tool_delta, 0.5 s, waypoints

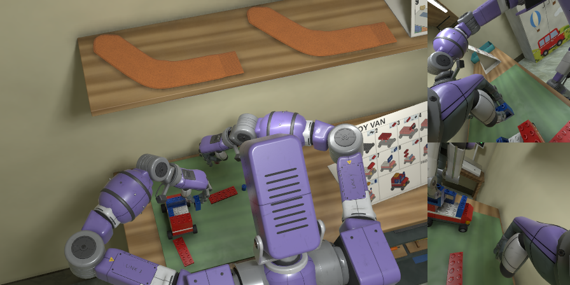R -7 1470 996, 0 100 0, -97 0 24, 0, tips 21 44 80, 17 48 124, 6 43 74, -10 40 66. L -48 1415 832, 4 100 2, -97 5 -25, 11, tips 15 -33 124, 24 -59 125, 6 -59 125, -10 -42 56. Base. Camera 2361, 0 81 59, 100 0 0

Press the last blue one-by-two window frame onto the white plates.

R500500500t501500500i500500500m500500500r500500500 L487533510499500497489t502487496i499506498m500506498r500500500 B499500500
